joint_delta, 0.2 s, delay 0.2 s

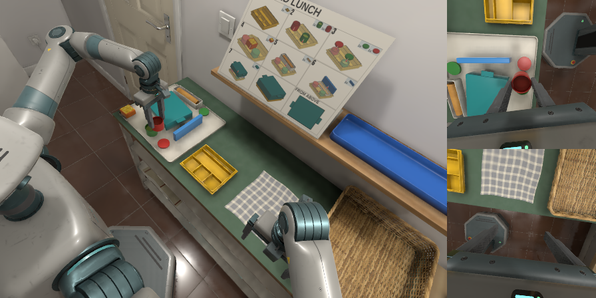R joints 154 75 -129 126 -65 101 -132, 392 -426 189, 0 0 -100, 0 -100 0, 128. L joints 107 46 -90 120 106 -95 -5, 500 213 124, 0 1 -100, -98 -19 0, 53. Torso joints 542. Base. Camera 171 -380 825, 49 34 -80, 68 -72 11

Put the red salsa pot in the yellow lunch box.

R501501500500500500500500 L498343500451504534603496 B500500500
